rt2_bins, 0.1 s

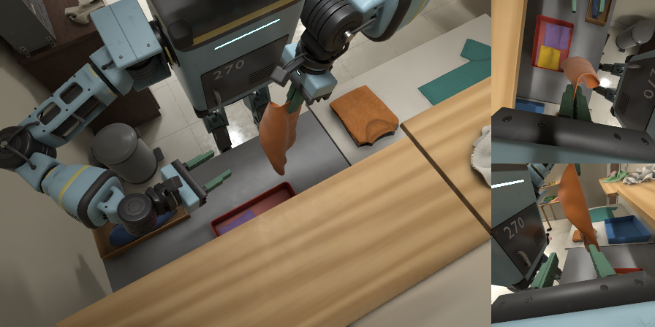R 327 -201 382, -20 94 -27, 98 21 0, 55. L 329 -8 488, 0 -24 -97, -100 2 0, 3. Base. Camera 610 -234 1045, -35 13 -93, 47 88 -6

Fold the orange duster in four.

0 128 130 131 128 128 128 127 128 130 128 137 128 127 247 128 128 128
